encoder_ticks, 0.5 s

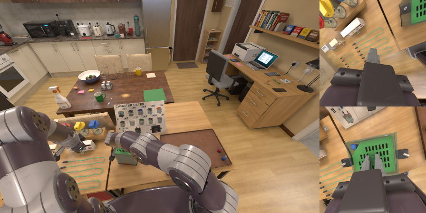R joints -49 43 55 32 -26 43 80, 457 166 934, 33 -7 -94, -23 -97 -1, 16. L joints 28 12 30 107 -1 13 -70, 415 380 1052, 26 14 -95, -64 -71 -28, 0. Torso joints 809. Base. Camera 24 -9 1689, 72 -10 -69, -14 -99 0
1491,2535,2675,2415,1753,2537,2964,16,2368,2185,2395,3263,2042,2197,1248,0,809,0,0,2048

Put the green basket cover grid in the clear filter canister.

1492,2555,2674,2407,1747,2526,2971,0,2368,2186,2395,3263,2042,2197,1248,0,809,0,0,2048
